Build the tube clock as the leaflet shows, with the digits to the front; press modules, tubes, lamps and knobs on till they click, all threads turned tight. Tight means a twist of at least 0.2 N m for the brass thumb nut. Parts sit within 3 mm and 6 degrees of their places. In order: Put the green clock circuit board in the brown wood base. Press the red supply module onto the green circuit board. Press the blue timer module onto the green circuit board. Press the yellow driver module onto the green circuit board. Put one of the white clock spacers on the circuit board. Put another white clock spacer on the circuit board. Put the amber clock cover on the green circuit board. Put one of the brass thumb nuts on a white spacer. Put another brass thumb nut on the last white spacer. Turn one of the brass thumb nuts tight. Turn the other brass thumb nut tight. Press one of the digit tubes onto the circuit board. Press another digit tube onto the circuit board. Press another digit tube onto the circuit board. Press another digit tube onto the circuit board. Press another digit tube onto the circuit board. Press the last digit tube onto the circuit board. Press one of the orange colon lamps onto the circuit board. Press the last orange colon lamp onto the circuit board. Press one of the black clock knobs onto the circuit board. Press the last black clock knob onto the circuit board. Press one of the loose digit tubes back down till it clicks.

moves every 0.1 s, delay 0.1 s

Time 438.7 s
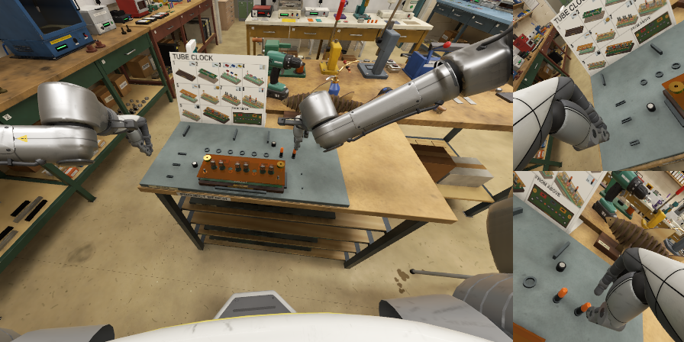C549 R537611381500600500512500599010t515532634i517570635m507547580r489543571e605514323 L416594354500600500506500400000t517459635i519446635m507453579r489456571e354520269 E496550

hold
hold
hold
L503499499i500498500
hold
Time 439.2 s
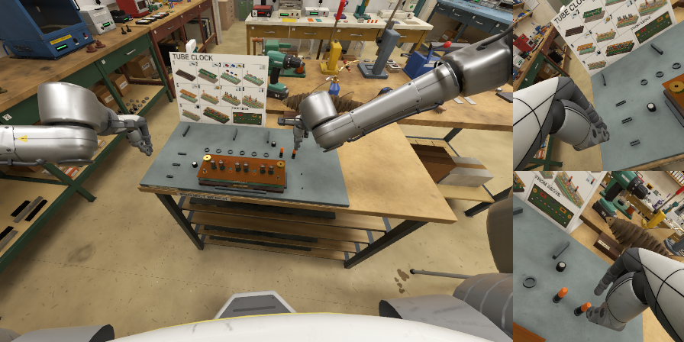C549 R537611380500600500512500599010t515532634i517570635m507547580r489543571e605514323 L416594354500600500507500400000t517459635i519446635m507453579r489456571e354520269 E496550

Lt501497498
hold
Lt501496499
Lt501494498i500500499m500500499r500500498
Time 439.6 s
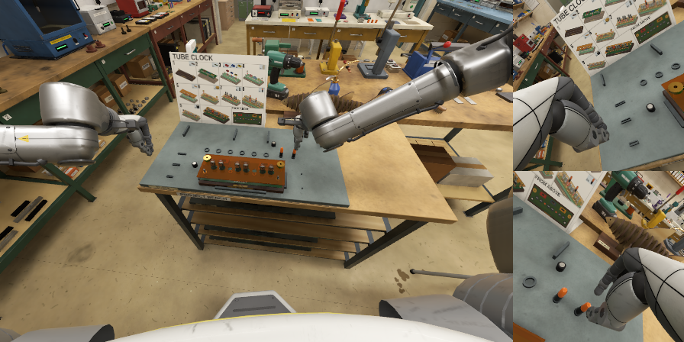C549 R537611380500600500512500599010t515532634i517570635m507547580r489543571e605514323 L416594354500600500507500400000t517459634i519446635m507453579r489456571e354520270 E496550

R501500499 Lm500500498
R501503499 Lt500500499i499494501m500500499r500500499
R501507499 Lt498510500i498483502m500500501r500500501
R500510499 Lt497516500i497475502m500500503r500500502
R500511499 Li499483499r500500502
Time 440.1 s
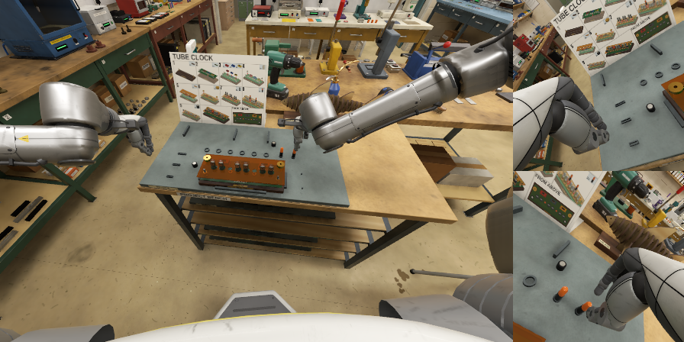C549 R537612380500600500512500599010t515532634i517570635m507547580r489543571e605515324 L416594354500600500507500400000t517461634i518441637m507453578r489456569e354520270 E496550

R501512499e495507505 Lt499507500i499492499
R501512499e497506504 Lt500501500
R501509499 Lt500499500
R501505499
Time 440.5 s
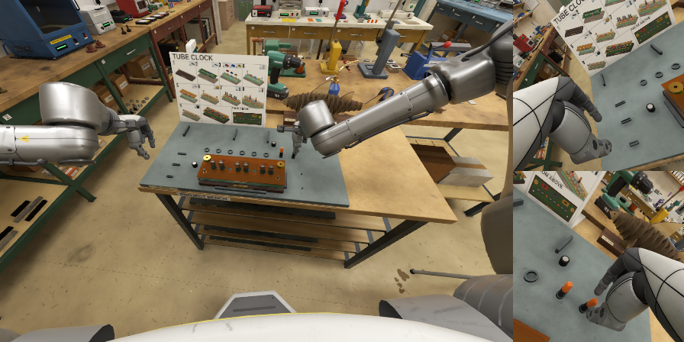C549 R537617380500600500512500599010t515532634i517570635m507547580r489543571e604518325 L416594354500600500507500400020t514474634i516424636m507453580r489456571e354520270 E496550

R500501499 Lt500499500
Lt500499500
hold
hold
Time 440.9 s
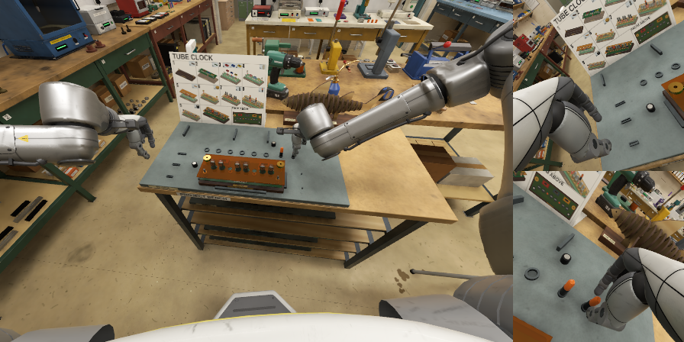C549 R536619380500600500512500599010t515532634i517570635m507547580r489543571e604519326 L416594354500600500507500400018t515473634i516424636m507453580r489456571e354520270 E496550

Rt500502500i499499500
Rt501505500i500496500
hold
Rt501504500i501496500
Rt500503500i500496500 Lt500499500
